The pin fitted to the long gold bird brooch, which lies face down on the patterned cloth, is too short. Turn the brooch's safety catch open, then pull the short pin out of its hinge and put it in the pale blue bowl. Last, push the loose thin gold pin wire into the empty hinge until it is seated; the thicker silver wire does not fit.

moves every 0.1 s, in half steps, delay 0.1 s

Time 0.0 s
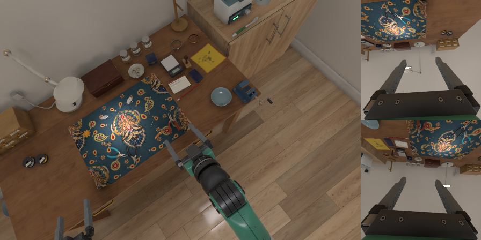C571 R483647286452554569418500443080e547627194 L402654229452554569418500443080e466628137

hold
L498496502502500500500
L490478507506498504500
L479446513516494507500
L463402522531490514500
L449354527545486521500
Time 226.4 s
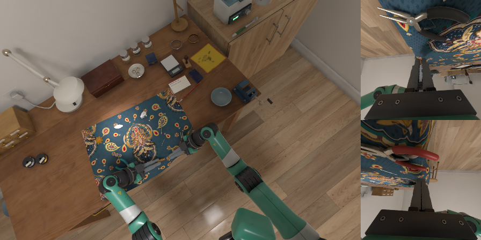C571 R465730278428562467542500409000e546698251 L452728272562567541445500584006e452690202

hold
hold
hold
R500500500
hold
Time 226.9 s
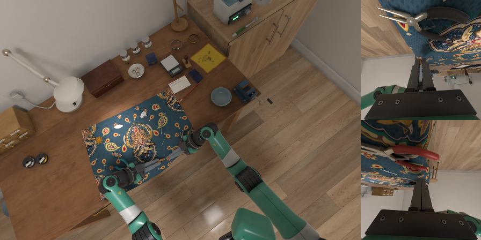C571 R465730278428562467542500409000e546698251 L452728272562567541445500583006e451690202

hold
R500502498
hold
hold
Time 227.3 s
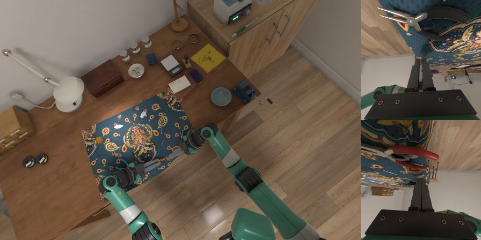C571 R465730278428562467542500409000e546698251 L452728272562567541445500584006e452690202

R500502498
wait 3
R498500500
R498498500
R496498500
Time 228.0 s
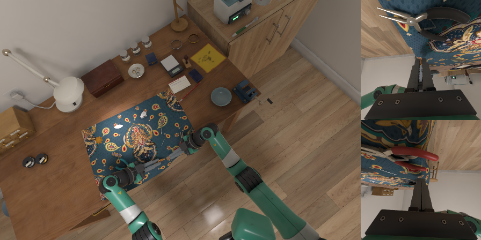C571 R465731278428561467542500409000e546699251 L452728272562567541445500584006e452690202

R494498498
hold
R492498496
R492496496
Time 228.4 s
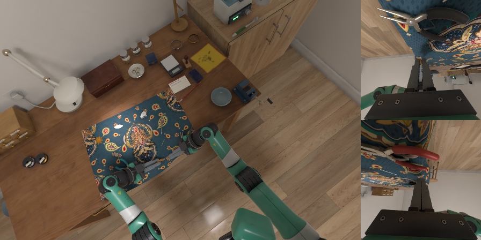C571 R465730278428561467542500409000e545698251 L452728272562567541445500583006e451690202

R492496496 L504500502
R492496494
hold
hold
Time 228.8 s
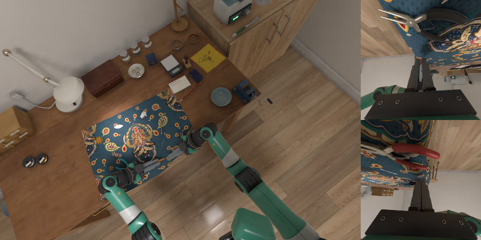C571 R464730278429562467542500409000e545698251 L451728272561567541445500583006e451690202

hold
hold
R492498494
R490498495
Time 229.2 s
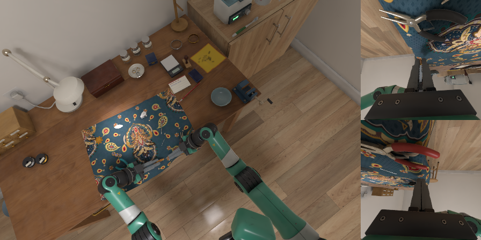C571 R464730278429562467542500409000e545698251 L451728272561568541445500583006e451690202

R488496493
R486496493
hold
hold
hold
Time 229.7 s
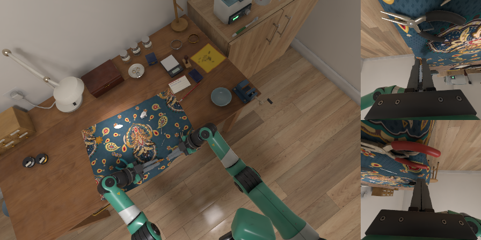C571 R464730278429562467542500409000e545697251 L451728272561568541444500583006e451690202

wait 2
R494498494
R498500496
R502502498
R504502500
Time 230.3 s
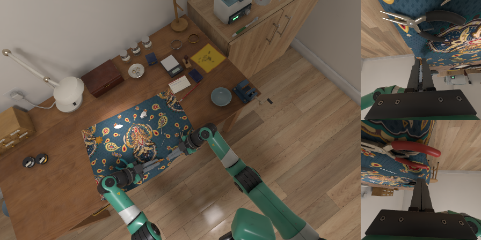C571 R464730278429562467542500409000e545697251 L451728272561568541445500583006e451690202

R506502502
R508502504
R510502501
R510500499
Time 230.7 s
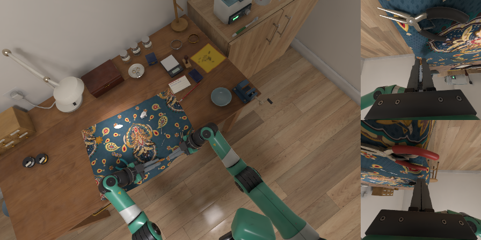C571 R465730278428561467542500409000e546698251 L452728273562567541445500584006e452690202

R508500498
hold
hold
hold
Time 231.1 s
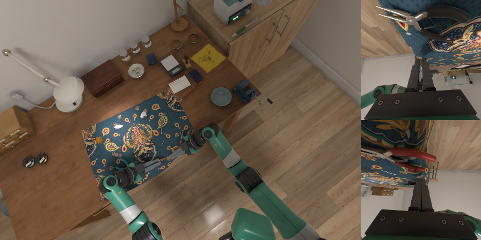C571 R466730278428561467542500409000e546700251 L452728273562567541445500584006e452690202

hold
R500498500506502504500
R498496498514504507500 L500498500
R498494498521506511500 L500496500
R498494496527508512500 L500494500
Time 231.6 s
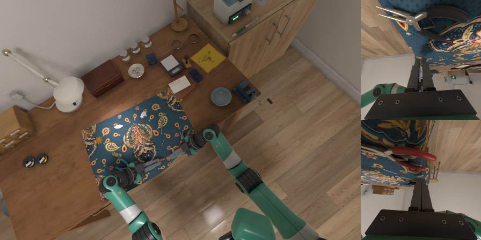C571 R466730278427561470541505409000e547702250 L452728273562567541445500584006e452690202

R498492496531508514500 L500494500
R496492496533510516500 L500492500
R496490496537510518500
R494490496539512518500 L500492500
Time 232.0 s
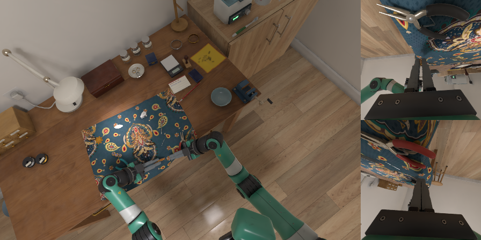C571 R466729277421559484535522409000e549712245 L452727273562567541445500584006e452690202

R494490498541512520500 L500492500
R494490498541512520500 L500492500
R494488498543512521500 L500492500
R496488498543512521500 L500492500
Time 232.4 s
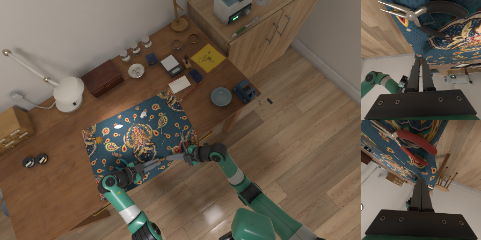C571 R465727277415553501527545415000e552722238 L452726273562567541445500584006e452689202

R496488498543514519500 L500492500
R494490498541512520500 L500492500
R494490498539512520500 L500492500
R494490498537512518500 L500492500
